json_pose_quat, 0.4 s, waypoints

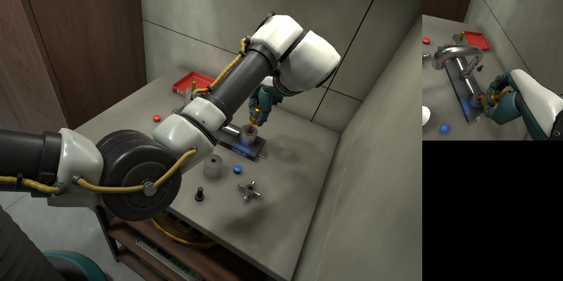R 575 -474 124, 0 0 -100, 87 50 0, 26, tips 14 26 124, 24 67 125, 6 67 125, -10 43 56, -22 42 51. Base. Camera 73 -540 500, 68 23 -70, 43 -90 11
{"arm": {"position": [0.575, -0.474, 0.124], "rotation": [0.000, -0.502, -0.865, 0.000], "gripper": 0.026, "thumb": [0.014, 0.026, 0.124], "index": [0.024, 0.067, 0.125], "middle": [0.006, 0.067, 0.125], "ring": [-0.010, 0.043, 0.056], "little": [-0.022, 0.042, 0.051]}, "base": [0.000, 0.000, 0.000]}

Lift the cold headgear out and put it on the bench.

{"arm": {"position": [0.532, -0.527, 0.063], "rotation": [0.001, -0.560, -0.828, -0.001], "gripper": 0.011, "thumb": [0.016, 0.047, 0.118], "index": [0.022, 0.056, 0.122], "middle": [0.006, 0.058, 0.122], "ring": [-0.010, 0.044, 0.055]}}
